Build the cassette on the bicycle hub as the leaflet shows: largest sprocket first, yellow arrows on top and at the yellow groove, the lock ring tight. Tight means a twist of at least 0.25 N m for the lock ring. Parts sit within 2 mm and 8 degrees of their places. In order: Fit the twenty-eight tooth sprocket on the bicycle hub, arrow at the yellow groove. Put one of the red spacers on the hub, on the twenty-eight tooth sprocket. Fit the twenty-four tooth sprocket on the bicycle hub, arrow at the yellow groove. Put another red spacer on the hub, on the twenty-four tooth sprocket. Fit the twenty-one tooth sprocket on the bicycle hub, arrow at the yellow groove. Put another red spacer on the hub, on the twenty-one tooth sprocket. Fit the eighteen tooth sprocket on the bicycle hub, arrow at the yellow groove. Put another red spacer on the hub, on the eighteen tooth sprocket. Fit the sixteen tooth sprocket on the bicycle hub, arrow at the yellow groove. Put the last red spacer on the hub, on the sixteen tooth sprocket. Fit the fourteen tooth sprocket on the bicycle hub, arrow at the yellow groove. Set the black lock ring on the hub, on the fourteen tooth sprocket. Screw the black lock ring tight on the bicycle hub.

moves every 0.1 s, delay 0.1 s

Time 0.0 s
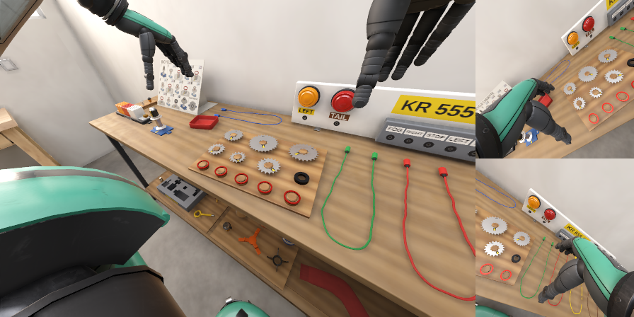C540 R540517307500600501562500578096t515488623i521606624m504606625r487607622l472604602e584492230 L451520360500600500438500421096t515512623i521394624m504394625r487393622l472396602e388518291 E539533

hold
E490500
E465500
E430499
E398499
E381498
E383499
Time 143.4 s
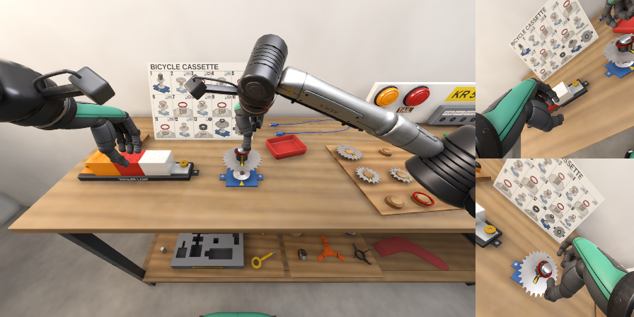C542 R500560337500600501491499600034t515513609i515580611m507543574r490540566l479539559e581539291 L438553314500600501500501400026t515474624i521432625m504433625r488432622l472430609e371530241 E500533

hold
R500500500
R499500501
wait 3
Rt500500501i500501501m500500501
Rt501497506i501506507m499501510
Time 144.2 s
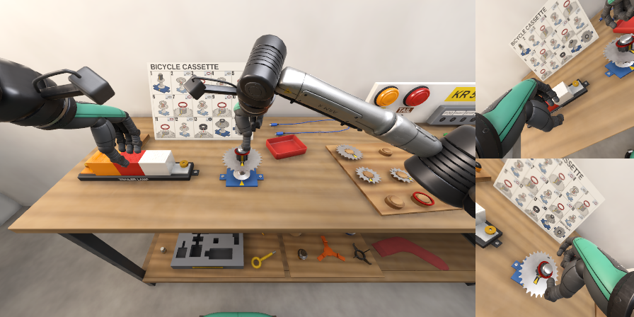C542 R499560337500600501491499600034t515513609i515580611m507543574r490540566l479539559e581540291 L438553314500600501500501400026t515474624i521432625m504433625r488432622l472430609e371530241 E500533

Rt502489512i503515513m498508529
Rt500480513i506521512m499534546
Rt498480508m500555540
Rt500485502i505506502m501553523
Rt500493500i503503500m502534505
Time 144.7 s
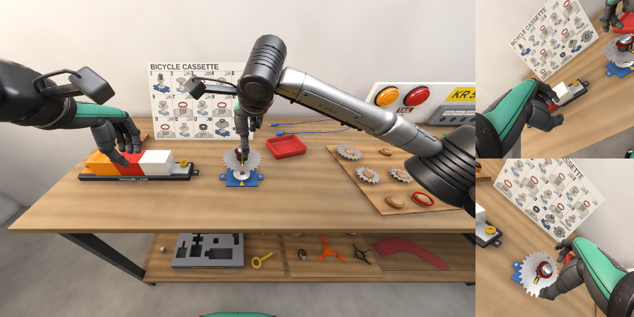C542 R499560337500600501491499600086t515492624i521603625m505583624r490540566l479539559e581540291 L438553314500600501500501400026t515474624i521432625m504433625r488432622l472430609e371530241 E500533

Rm501515499
hold
Rm500502500
R500502499t500504501i501495501m500494500
R501507499t500510501i500489501m500488500
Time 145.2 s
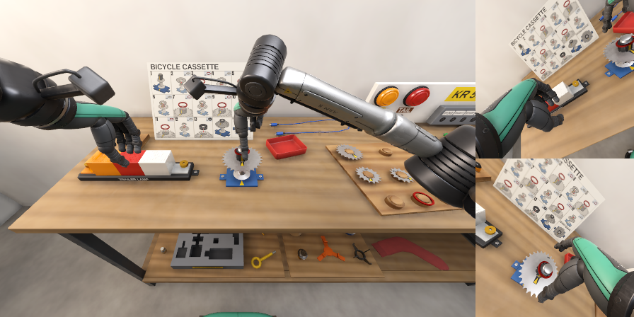C542 R499560337500600501491499600096t515488623i523605625m506606625r490540566l479539559e581540291 L438553314500600501500501400026t515474624i521432625m504433625r488432622l472430609e371530241 E500533

R501510498500500501500t500511501i500489500m500488500
Rt500513500i500493499m500488500
Rt499512500i500493499m500488500
Rt499512500i500489500m500488500
Rt500513500i500488500m500488500
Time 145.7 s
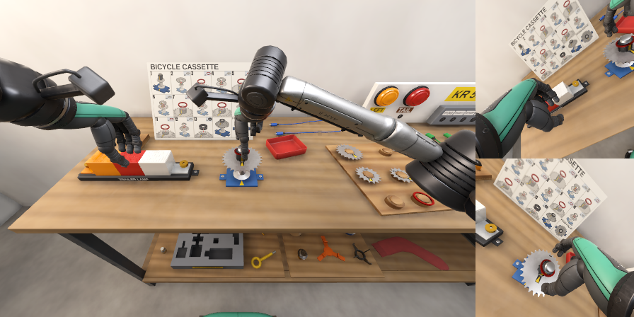C542 R500563336499600501491499600068t515506624i523590625m506587625r490540566l479539559e582541291 L438553314500600501500501400026t515474624i521432625m504433625r488432622l472430609e371530241 E500533

Rt500512500i500488500m500488500
R500500500t500510500i500489500m500495500
Rt500502500i500495500m500495500
Rt500502500i500496500m500497500
Rm500498500
